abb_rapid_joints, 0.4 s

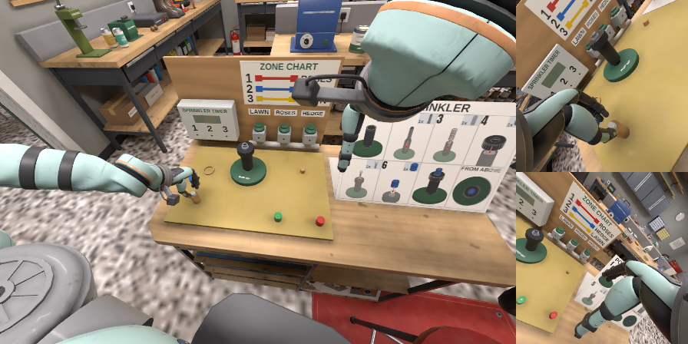R joints 130 51 -82 120 -123 102 -113, 404 -15 322, 0 0 -100, 100 0 0, 81, tips 13 -10 103, 18 89 104, 3 90 105. L joints 76 109 -99 142 44 -48 94, 372 347 74, 0 0 -100, -100 0 0, 22, tips 12 -22 105, 17 -56 106, 3 -57 106. Torso joints 229. Camera 144 30 530, 59 25 -76, 34 -94 -5
T_ROB_R: MoveAbsJ [129.8,50.6,-81.5,120.4,-123.4,102.4,-113.1], vmax, fine, tool0;
T_ROB_R: g_MoveTo 80.6;
T_ROB_R: Set_thumb [12.6,-10.3,103.3];
T_ROB_R: Set_index [17.8,89.0,104.3];
T_ROB_R: Set_middle [3.4,89.6,105.3];
T_ROB_L: MoveAbsJ [76.3,108.8,-98.9,141.5,44.4,-48.2,94.3], vmax, fine, tool0;
T_ROB_L: g_MoveTo 21.7;
T_ROB_L: Set_thumb [12.4,-22.4,104.7];
T_ROB_L: Set_index [17.4,-56.1,105.9];
T_ROB_L: Set_middle [3.4,-57.3,105.6];
Set_torso [229.4];

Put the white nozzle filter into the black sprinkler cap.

T_ROB_L: MoveAbsJ [74.6,107.2,-99.4,140.8,40.8,-48.3,97.1], vmax, fine, tool0;
T_ROB_L: g_MoveTo 0.0;
T_ROB_L: Set_thumb [12.5,-30.1,104.7];
T_ROB_L: Set_index [17.4,-45.4,106.0];
T_ROB_L: Set_middle [3.4,-48.2,105.6];
